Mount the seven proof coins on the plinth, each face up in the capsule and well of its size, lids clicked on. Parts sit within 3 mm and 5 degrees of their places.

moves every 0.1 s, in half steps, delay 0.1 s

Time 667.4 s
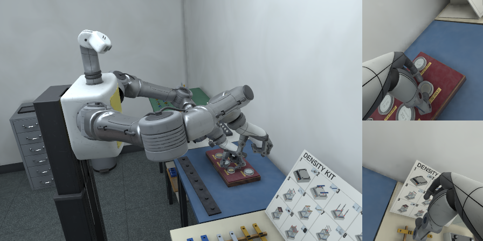C524 R554642480500600500600500496030t514519622i516583623m507547580r489543571e482579407 L546703556493600500401493510015t516471623i517428624m507453572r489455564e489639641

L496504501497500485500e489514506
L498502502498500491500t501494498i501506498r500500499
Lm500499499r500500498
L498502502t501495499i501505499r500500499
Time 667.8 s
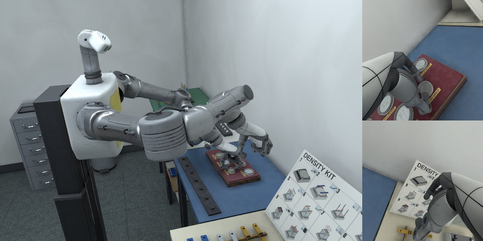C524 R554642480500600500600500496030t514519622i516583623m507547580r489543571e482579407 L546704556502600498400503510015t516471623i517428624m507453572r489455564e486642642

hold
Lm500501501r500500501
Lt501494498i501505498m500501500
hold
Lr500500499
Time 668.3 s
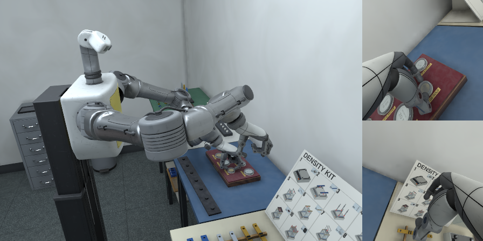C524 R554642480500600500600500496030t514519622i516583623m507547580r489543571e483579407 L546704556503600498400503509015t516471623i518428624m507453572r489455564e486642642

L498504502
L498510502
L498516502
L498520502t501493499i501507498m500499499r500499499
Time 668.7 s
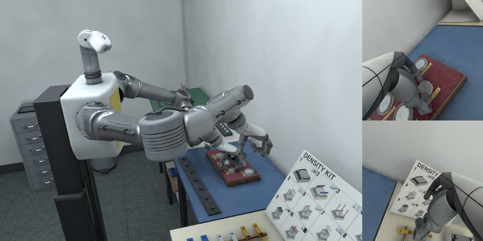C524 R554642480500600500600500496030t514519622i516583623m507547580r489543571e483579407 L546704556503600498400503509015t516471622i518427624m507453571r489455563e486642642

L498524502t501494499i500506499m500499498
L497526504m500500499
L497526504m500500501r500501501
L497524504r500501502
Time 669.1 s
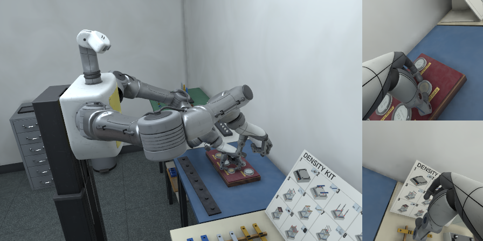C524 R554641480500600500600500496030t514519622i516583623m507547580r489543571e483579407 L546705556503600498401503510016t516472621i518427623m507452570r489454562e486643642

L497518504m500500502
L497508504
L497500504
L497492504
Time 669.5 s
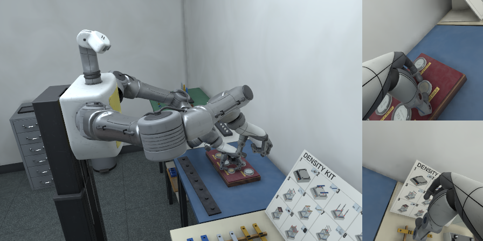C524 R554642480500600500600500496030t514519622i516583623m507547580r489543571e483579407 L546705556503600498400503510016t516472621i518427623m507452572r489455564e486643642

L497490504
L498488502i501506498
Lt500493499i501507498
Li501508497m500500499
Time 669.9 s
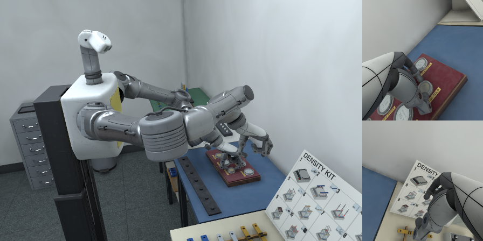C524 R554642480500600500600500496030t514519622i516583623m507547580r489543571e483579407 L546704556502600498400502509015t516471622i517427624m507452572r489455564e486643642

Lt501492498i502509497r500500499
L498498502t501491498m500500498r500499498
hold
Lt501490497m500499497r500499498
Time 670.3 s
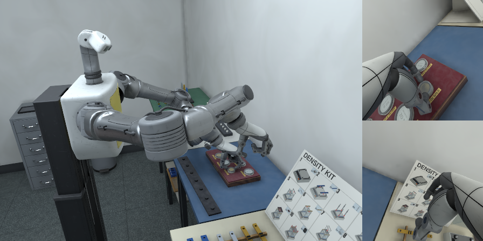C524 R554642480500600500600500496030t514519622i516583623m507547580r489543571e483579407 L546704556502600498400503509015t516471623i518428624m507452571r489455563e486642642

hold
L498502502
L498506502
L498506502
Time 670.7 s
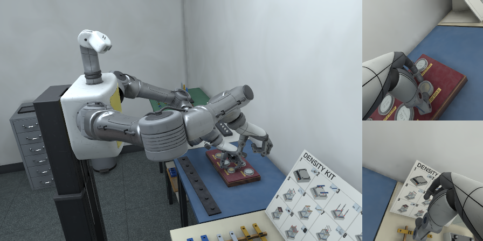C524 R554642480500600500600500496030t514519622i516583623m507547580r489543571e483579407 L546704556502600498400503509015t516471623i518428624m507451568r489454561e486642642

hold
L498500500
hold
hold
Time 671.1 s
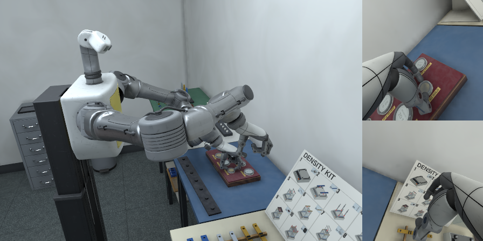C524 R554642480500600500600500496030t514519622i516583623m507547580r489543571e483579407 L546705556502600498400503509015t516471622i518428624m507451568r489454561e486643642

hold
Lt500495499i500505499
L498498502t500499500i500501500
L498492502t500501500i500499500e506488499
L497482504
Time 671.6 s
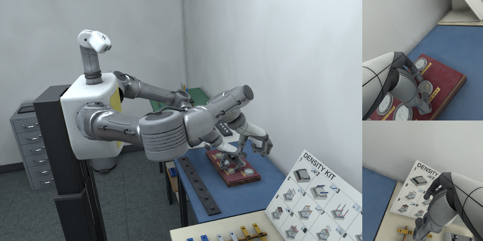C524 R554642480500600500600500496030t514519622i516583623m507547580r489543571e483579407 L546704556502600498400503509015t516471623i518428624m507451568r489454561e486643642

L497464504t500502500i500498500
L498448508t500503500i500497500m500501502r500501502
L502424521500504500500m500501506r500502505
L509406538502508500500i499499500m500502508r500503507e504432540
